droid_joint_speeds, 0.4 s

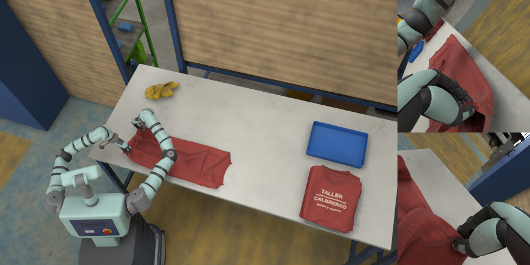R joints 85 51 -46 70 124 -90 -9, 642 -155 941, 1 -1 -100, 35 94 -1, 0, tips 12 32 104, 18 44 106, 4 43 106. L joints 92 28 -52 87 125 -90 -4, 475 -90 946, 1 0 -100, 26 96 0, 0, tips 14 -35 102, 17 -48 104, 3 -48 104. Torso joints 156. Base. Camera -554 -721 2877, 51 8 -86, 0 -100 -9

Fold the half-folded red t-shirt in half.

[0.00, 0.01, 0.00, 0.02, 0.01, 0.00, 0.01, 1.00, 0.000, 0.000, 0.000, 0.000, 0.000, 0.000, 0.000, 0.000, 0.000, 0.00, 0.00, 0.00, 0.01, 0.00, 0.00, 0.01, 1.00, 0.000, 0.000, 0.000, 0.001, 0.002, 0.000, 0.000, 0.000, 0.000, 0.000, 0.000, 0.000, 0.000]
